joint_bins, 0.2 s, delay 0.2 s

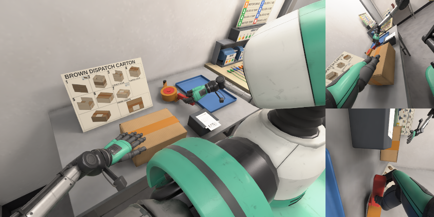R joints 26 46 -18 74 106 -64 -142, 564 -300 59, 74 24 -63, -32 95 0, 16, tips 12 29 124, 24 60 125, 6 61 124, -10 43 56, -22 42 51. L joints 32 100 -56 136 120 -23 -58, 324 203 132, 11 -19 -98, -42 88 -21, 30, tips 56 -104 74, 27 -143 97, 4 -154 102, -18 -145 97, -40 -123 85. Torso joints 281. Base. Camera 0 312 692, 59 -46 -66, -56 -83 7

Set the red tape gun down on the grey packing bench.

128 127 128 127 128 128 127 4 127 128 128 128 128 128 128 129 129 128 128 128 128 128 128 128 128 128 128 128 128 128 78 128 128 128 128 128 128 128 128 128 128 128 128 128 128 128 128 128 128 128
